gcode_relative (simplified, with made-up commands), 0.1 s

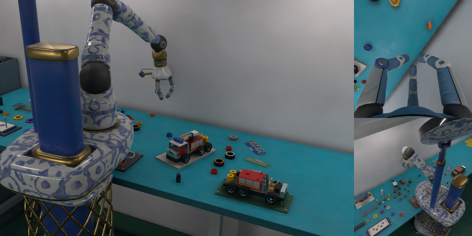R 557 -60 131, 8 -7 -99, 99 -11 8, 20, tips 0 -18 146, 16 9 146, -15 9 146. Base. Camera -1096 -694 757, 87 30 -39, 33 -94 2

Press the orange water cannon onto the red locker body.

G91 G1 X7.5 Y15.5 Z-14.6 A-0.3 B-0.2 C3.3 S20.2
